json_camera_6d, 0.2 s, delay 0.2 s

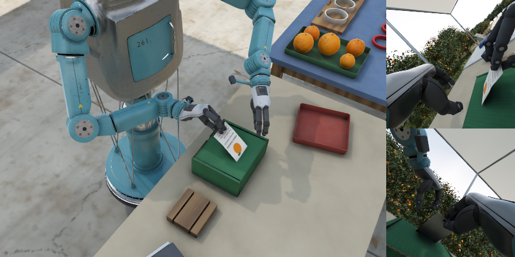R 89 3 1138, 73 68 2, 34 -35 -87, 0, tips 15 40 124, 24 50 125, 6 52 125. L 209 2 1127, 3 96 29, -7 -29 96, 46, tips 15 -16 124, 24 -78 126, 7 -77 125. Base. Camera 1812, 1 -66 -75
{"right": {"position": [0.089, 0.003, 1.138], "rotation": [0.587, -0.647, 0.487, 0.341, -0.348, -0.873], "gripper": 0.000, "thumb": [0.015, 0.040, 0.124], "index": [0.024, 0.050, 0.125], "middle": [0.006, 0.052, 0.125]}, "left": {"position": [0.209, 0.002, 1.127], "rotation": [-0.997, 0.046, -0.056, -0.067, -0.288, 0.955], "gripper": 0.046, "thumb": [0.015, -0.016, 0.124], "index": [0.024, -0.078, 0.126], "middle": [0.007, -0.077, 0.125]}, "base": [0.000, 0.000, 0.000]}

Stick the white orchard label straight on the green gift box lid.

{"right": {"position": [0.088, 0.028, 1.165], "rotation": [0.596, -0.644, 0.480, 0.343, -0.336, -0.877], "gripper": 0.000, "thumb": [0.015, 0.050, 0.120], "index": [0.022, 0.043, 0.123], "middle": [0.006, 0.048, 0.122]}, "left": {"position": [0.169, 0.067, 1.105], "rotation": [-0.997, 0.051, -0.049, -0.062, -0.288, 0.956], "gripper": 0.046, "thumb": [0.015, -0.017, 0.124], "index": [0.024, -0.078, 0.126], "middle": [0.007, -0.077, 0.125]}, "base": [0.000, 0.000, 0.000]}
